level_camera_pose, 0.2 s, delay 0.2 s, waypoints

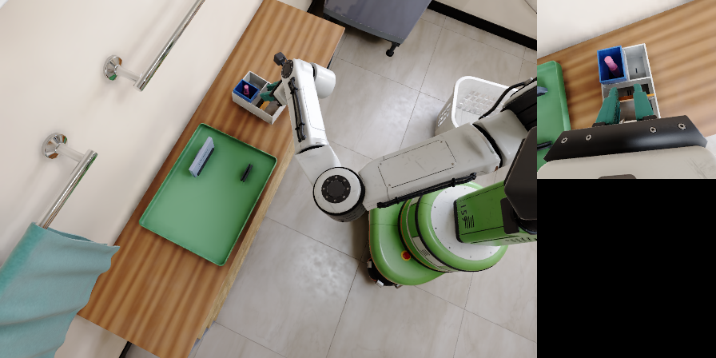R 47 855 558, -52 78 34, 55 0 83, 27. Base. Camera 937, 5 95 30, 100 -6 0
R512714389448578534555500583027 B500500500

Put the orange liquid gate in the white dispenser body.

R512716389448578535555500583021
